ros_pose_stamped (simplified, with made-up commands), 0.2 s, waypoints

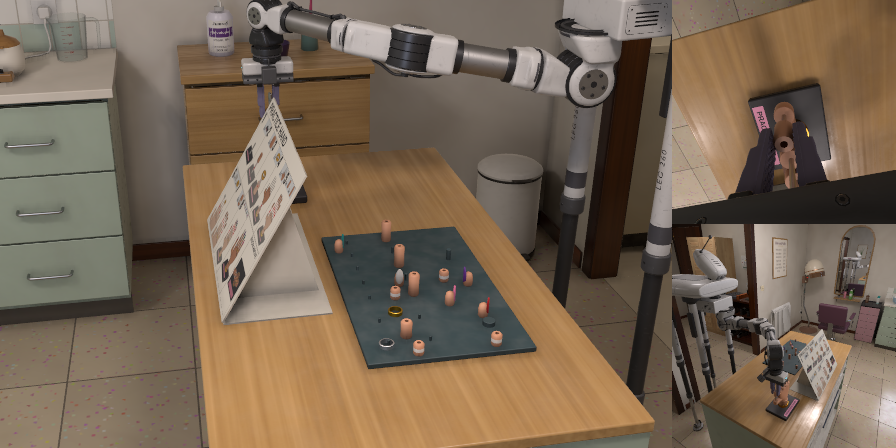R 798 -389 166, 0 0 -100, -99 16 0, 18. Base. Camera 1308 1527 825, -30 -85 -43, -94 33 0
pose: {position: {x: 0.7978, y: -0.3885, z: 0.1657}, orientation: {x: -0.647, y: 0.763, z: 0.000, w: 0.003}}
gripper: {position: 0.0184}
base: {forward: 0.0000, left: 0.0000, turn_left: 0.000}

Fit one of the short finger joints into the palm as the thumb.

pose: {position: {x: 0.7978, y: -0.3885, z: 0.1457}, orientation: {x: -0.647, y: 0.763, z: 0.000, w: 0.003}}
gripper: {position: 0.0000}
